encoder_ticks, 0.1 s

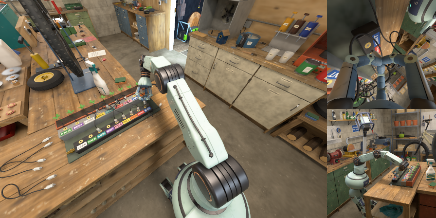R joints 13 56 48 -156 -112 28, 503 -25 984, -56 50 -66, -50 43 75, 1, tips 0 -7 129, 9 4 132, -9 3 132. Torso joints 267. Base. Camera 34 165 1510, 50 -37 -78, -60 -80 0
2195,2681,2593,278,779,2361,1,0,-7,129,9,4,132,-9,3,132,267,0,0,2048

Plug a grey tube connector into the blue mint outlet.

2194,2682,2596,278,783,2359,0,0,-1,126,-5,-3,121,5,-3,121,267,0,0,2048
